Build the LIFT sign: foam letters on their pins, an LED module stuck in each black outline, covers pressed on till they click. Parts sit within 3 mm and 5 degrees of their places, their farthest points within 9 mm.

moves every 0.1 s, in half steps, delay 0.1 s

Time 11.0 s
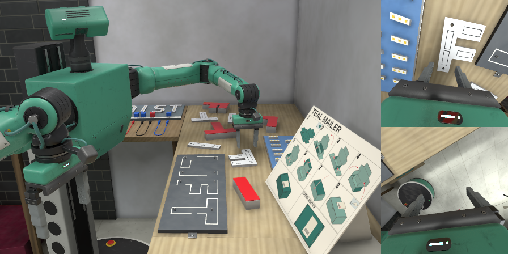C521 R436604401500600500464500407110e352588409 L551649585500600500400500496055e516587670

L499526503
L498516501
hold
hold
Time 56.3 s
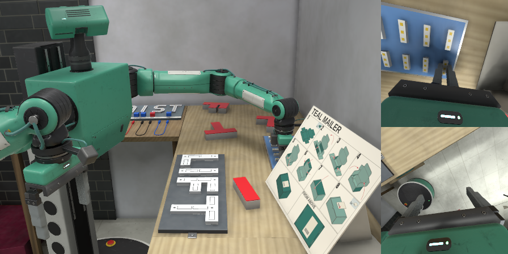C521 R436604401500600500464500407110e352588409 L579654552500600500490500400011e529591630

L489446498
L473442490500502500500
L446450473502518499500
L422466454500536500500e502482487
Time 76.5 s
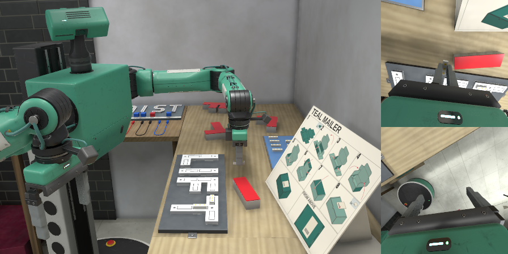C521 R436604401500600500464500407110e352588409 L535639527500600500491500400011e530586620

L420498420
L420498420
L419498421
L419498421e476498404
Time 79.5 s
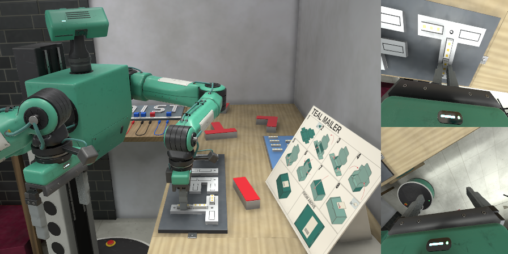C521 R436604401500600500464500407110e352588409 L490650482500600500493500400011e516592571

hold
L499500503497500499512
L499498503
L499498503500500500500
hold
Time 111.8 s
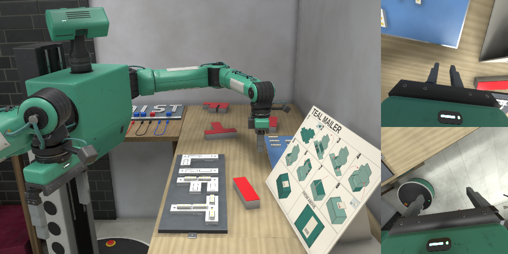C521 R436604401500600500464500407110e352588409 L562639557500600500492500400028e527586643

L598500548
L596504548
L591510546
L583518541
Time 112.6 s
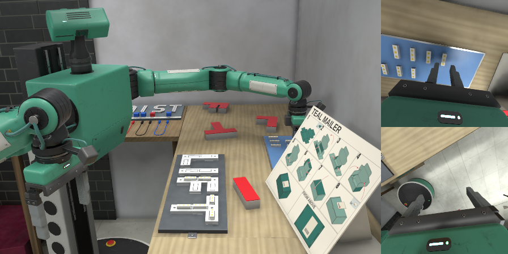C521 R436604401500600500464500407110e352589409 L597645574500600499491499400028e528589637

L498512501
L498504501500500500500
hold
hold
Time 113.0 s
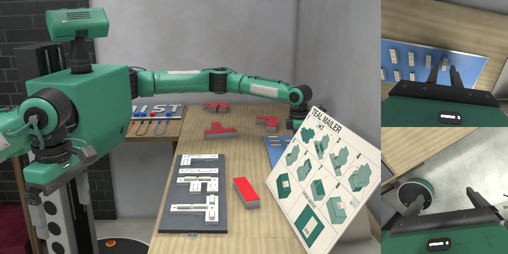C521 R436604401500600500464500407110e352589409 L598649574500600500491500400028e528591636

hold
L498512501
L498526501e501508491
L498528501
L498520501
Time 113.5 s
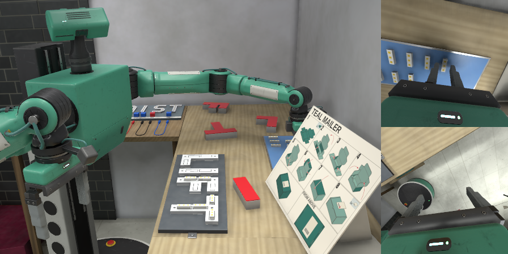C521 R436604401500600500464500407110e352589409 L598651574500600500491500400028e528592636

L496510501
hold
L499498503
L499498503500500500479
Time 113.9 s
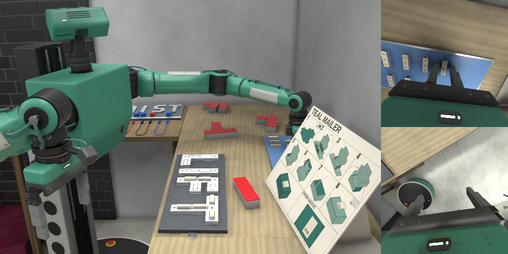C521 R436604401500600500464500407110e352588409 L598654574500600500491500400028e528593636

L499498503
L499496503
hold
hold
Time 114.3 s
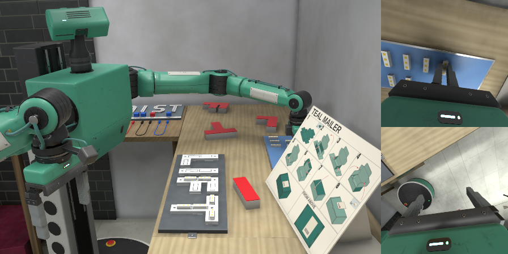C521 R436604401500600500464500407110e352588409 L598654574500600500491500400011e528593636

hold
hold
L499482503
L498462501500502500500
L490444495500508500500
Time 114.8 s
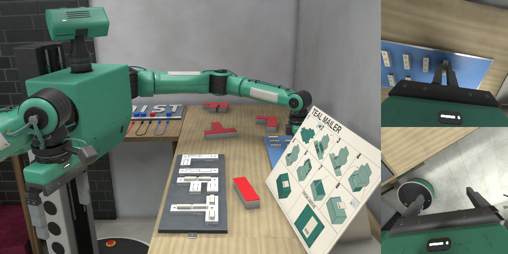C521 R436604401500600500464500407110e352588409 L598653574500600500491500400011e528592636

L476438487500516500500
L450450467500528500500e500474506
L424464449500540500500
L410480439500546500500
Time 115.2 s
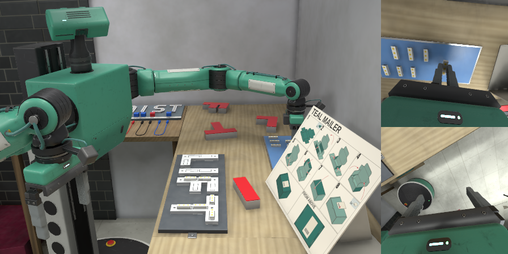C521 R436604401500600500464500407110e352589409 L593642570500600500479500402011e528587637

L409488435500548500500
L406498434501548502500
L406500434501548502500e505500477
L406498434499548503500e505498473
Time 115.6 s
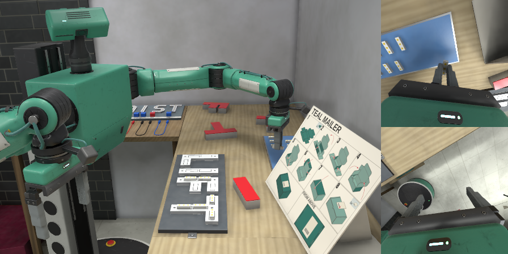C521 R436604401500600500464500407110e352589409 L573639556501600500447501415011e528586637

L409496435498548501500e504498469
L409500435500546500500e505502460
L409498435500546500500e505502454
L406498434501548502500e504498446
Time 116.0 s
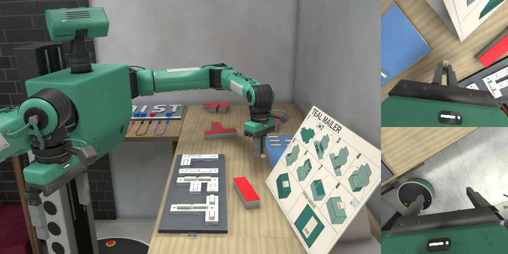C521 R436604401500600500464500407110e352588409 L554639541501600500421500439011e529586631

L406498434501548502500
L407500436500548500500
L409500435498546501500
L412506438498546501500
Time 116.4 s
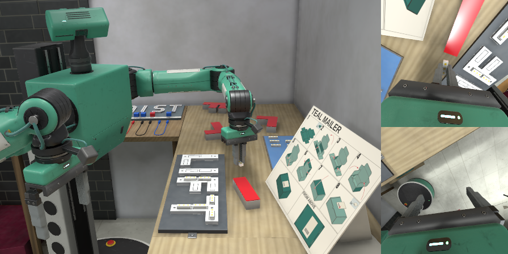C521 R436604401500600500464500407110e352588409 L534639527500600501404501471011e530585619

L415512441500544500500
L432518452500534500500e493508439
L449522463498524501500e494506453
L470522481498514501500e496510476
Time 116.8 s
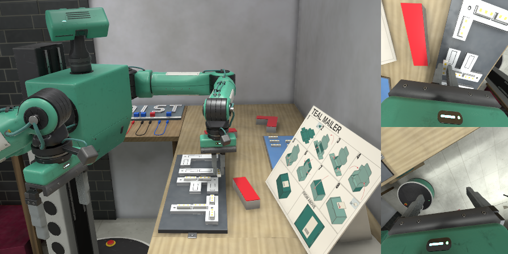C521 R436604401500600500464500407110e352588409 L517642514500600501400500501011e528587606

L487518494
L496510501
hold
L499500503
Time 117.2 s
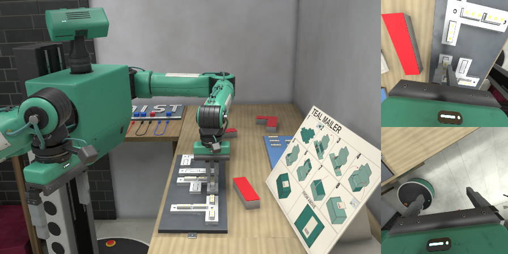C521 R436604401500600500464500407110e352588409 L513646511500600500400500508011e528589603

hold
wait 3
L499510504
L500522506
L499524504
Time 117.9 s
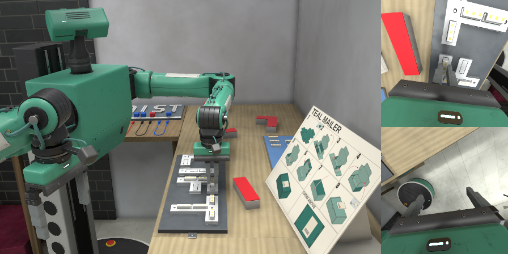C521 R436604401500600500464500407110e352588409 L513647511500600500400500507011e528590603

L499516503
L498508501
hold
hold
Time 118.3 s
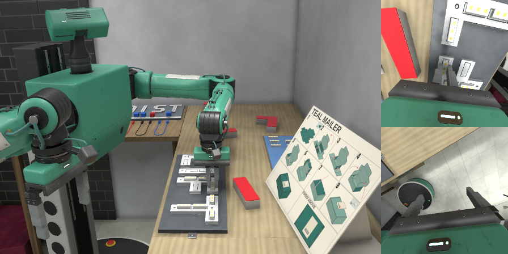C521 R436604401500600500464500407110e352588409 L513650511500600500400500507011e528592603

L499500503500500500512
L499498503
hold
hold
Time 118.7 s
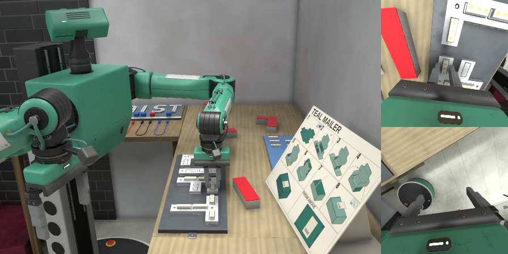C521 R436604401500600500464500407110e352588409 L513651511500600500400500507023e528592603

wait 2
L499482503
L502466506500498500500
L514454521500488500500
L529454539500476500505
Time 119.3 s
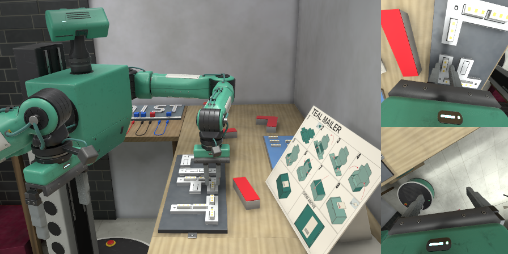C521 R436604401500600500464500407110e352588409 L513647512500600500400500507023e528590603

L544466557500468500500
L555478570500464500500e508488569
L557488575500464500500e503490573
L557492577500464500500e500494572
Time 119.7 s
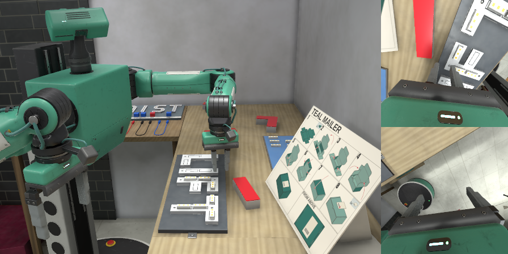C521 R436604401500600500464500407110e352588409 L522640522500600500401500485028e529587615

L559496576500462500500
L559498576500462500500
L559500575500464500500
L559500575500464500500
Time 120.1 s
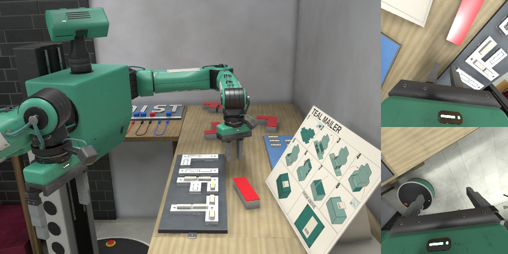C521 R436604401500600500464501407110e352588409 L535639538500600500409500459028e529586631

L559500576500462500500e491500558
L559500576500462500500e489498557
L559498576500462500500e487498553
L557498575500464500500e484498550
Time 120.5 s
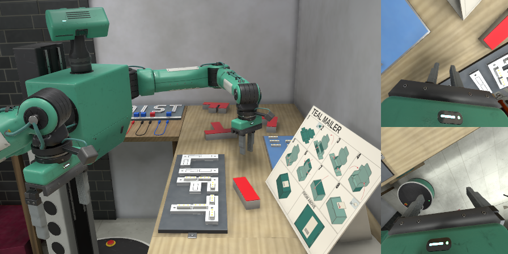C521 R436604401500600500464501407110e352588409 L548639554500600500424500435028e527586645

L559498575500464500500
L559498575502462499500
L559500576501462497500
L559500575499464498500
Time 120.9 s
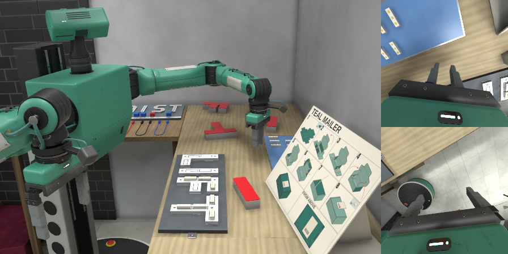C521 R436604401500600500464500407110e352589409 L560639570500600500445500417028e523586655

L559502576500464500500e489500529
L559504576500462500500e490498525
L556510573500462500500e490502520
L553518570500466500500e493506515
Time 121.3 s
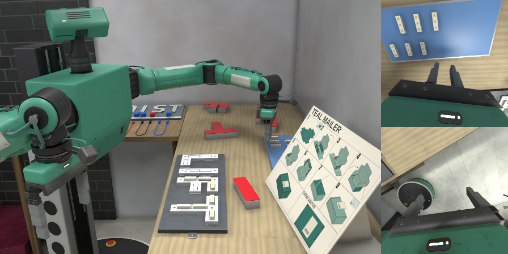C521 R436604401500600500464500407110e352588409 L573640586500600500469500405028e520586662

L543526555499474498500
L529530539499482498500
L514528521
L505520507
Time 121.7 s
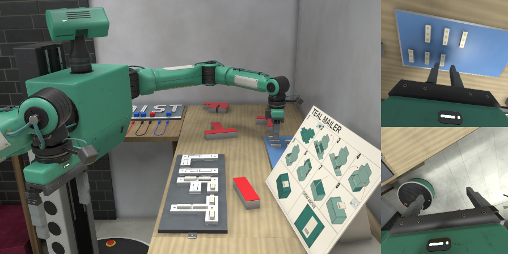C521 R436604401500600500464500407110e352588409 L583645598500600499489499401028e519588665

L500510500
hold
L498500501
hold
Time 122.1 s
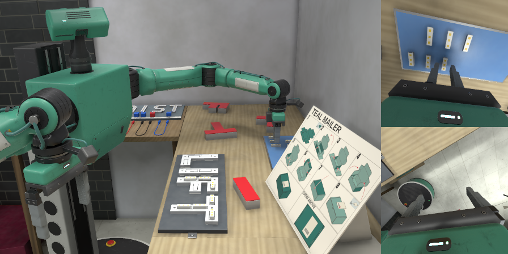C521 R436604401500600500464500407110e352588409 L584649598500600500490500400028e519590665

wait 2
L496512501
L496526501500498500500
L497528503
L499520503
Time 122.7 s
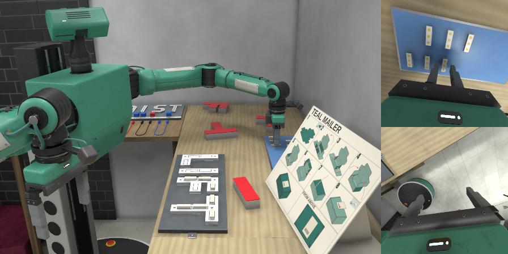C521 R436604401500600500464500407110e352588409 L583651598500600500491500400028e519591665

hold
L498502501
L498498501500500500479
hold
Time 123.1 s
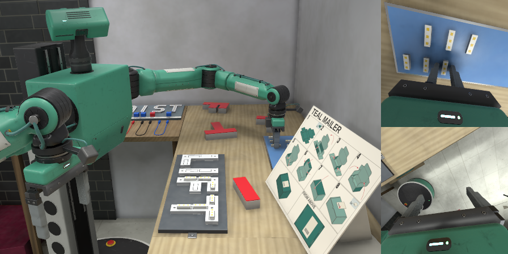C521 R436604401500600500464500407110e352588409 L583654598500600500491500400028e519592665

hold
hold
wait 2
L499480503
L498462501
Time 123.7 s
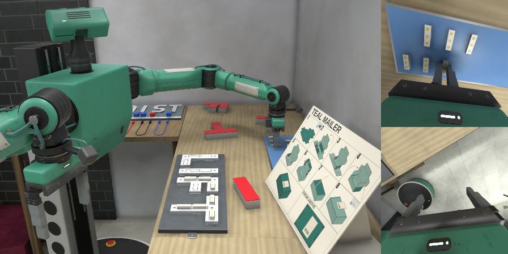C521 R436604401500600500464500407110e352588409 L583654598500600500491500400011e519592665

L492446494500506500500
L479438484500514500500
L459448462500524500500e506474494
L438466439500532500500
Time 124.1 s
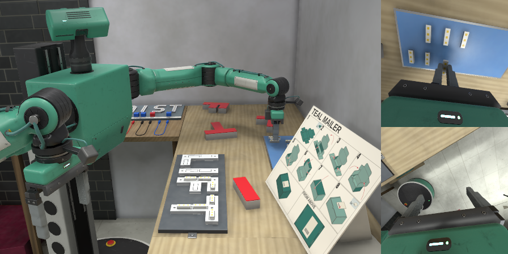C521 R436604401500600500464500407110e352588409 L581644597500600500486500401011e519589666

L428480428500538500500
L427488426500538500500
L426496429500538500500
L425500427500538500500e517500464
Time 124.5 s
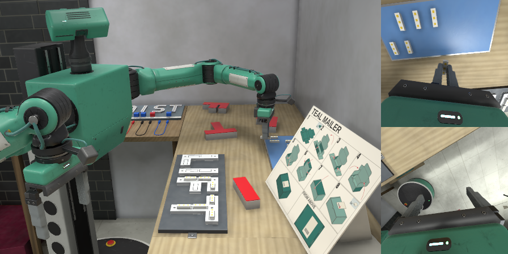C521 R436604401500600500464500407110e352589409 L568639582501600500461500408011e520586662

L425498427501538502500e517498460
L425498427501538502500e517494452
L425500427498538501500
L427498426498538501500
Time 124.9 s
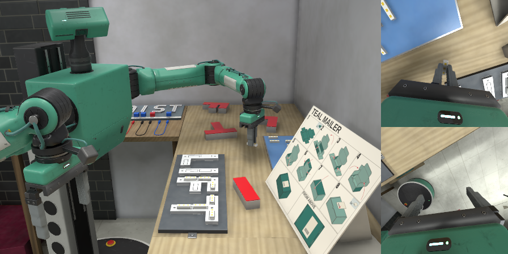C521 R436604401500600500464500407110e352588409 L552639566500600501437501423011e524586654

L428496428498540501500
L426498429500540500500
L425500427500538500500
L425500427500538500500e514498425
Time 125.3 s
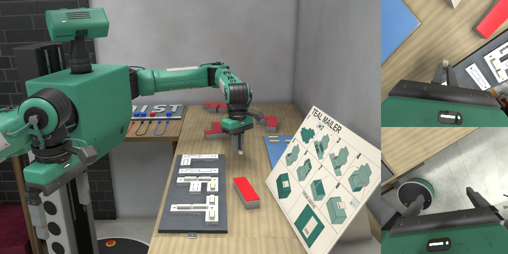C521 R436604401500600500464500407110e352589409 L536639550500600500417500444011e527586642

L426498429500538500500e510496422
L426498429498538501500e507496419
L428500428498538501500
L428500428500538500500
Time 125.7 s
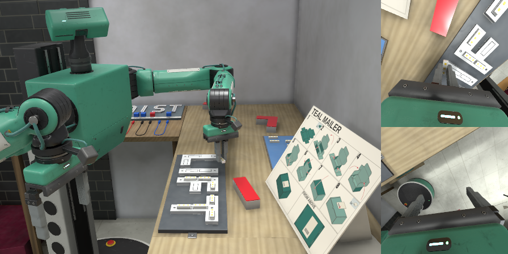C521 R436604401500600500464500407110e352589409 L520639534500600500405501470011e529586626

L428506428500536500500
L431512433498534501500
L442518444498530501500
L457522458500522500500
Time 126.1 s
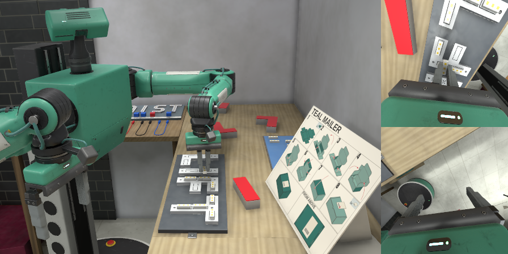C521 R436604401500600500464500407110e352588409 L505641518500600500400500497011e529587608

L475522477500512500500
L489518493e497504486
L496510501
L499504503
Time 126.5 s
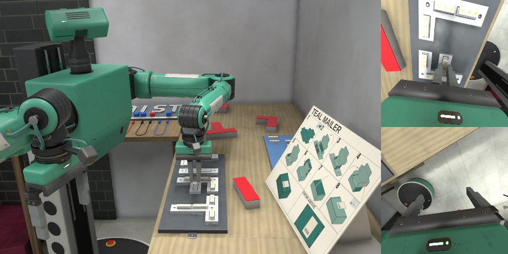C521 R436604401500600500464500407110e352588409 L499645512500600500400500507011e527589600

hold
hold
hold
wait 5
L499510504
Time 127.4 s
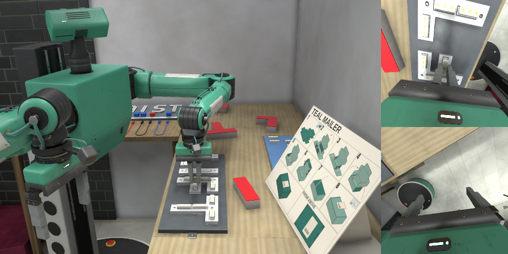C521 R436604401500600500464500407110e352588409 L499646512500600500400500507011e527589600

L498522505
L497524503
L498516501
L498508501
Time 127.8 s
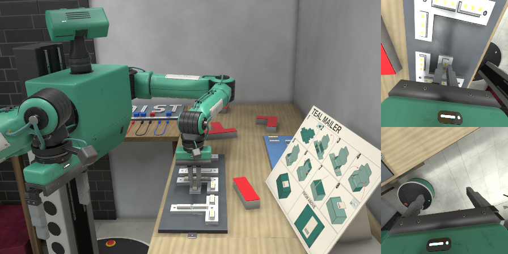C521 R436604401500600500464500407110e352588409 L499650512500600500400500507011e527591600

hold
hold
L499502503500500500512
L499498503
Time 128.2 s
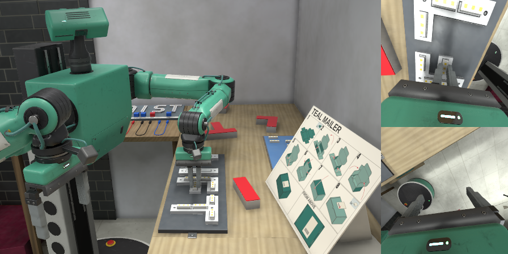C521 R436604401500600500464500407110e352588409 L499650512500600500400500507012e527592600

hold
hold
hold
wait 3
L499482503
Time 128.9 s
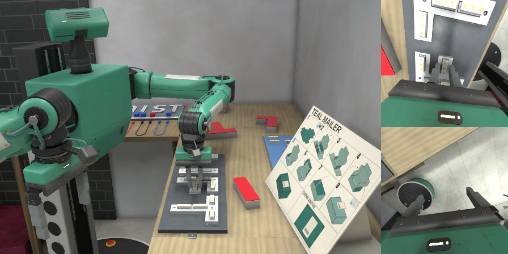C521 R436604401500600500464500407110e352588409 L499650512500600500400500507023e527592600

L503464503500498500500
L521454516500488500500
L541454532499478498505
L561464551498470501500
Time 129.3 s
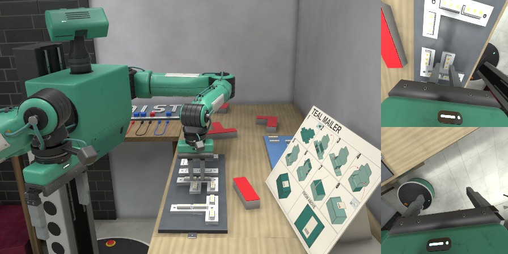C521 R436604401500600501464501407110e352588409 L502643514500600500400500501024e528589602

L577476560498466501500
L585488565500462500500e504492571
L585494565502462499500e502494571
L582498564500462500500e499494568
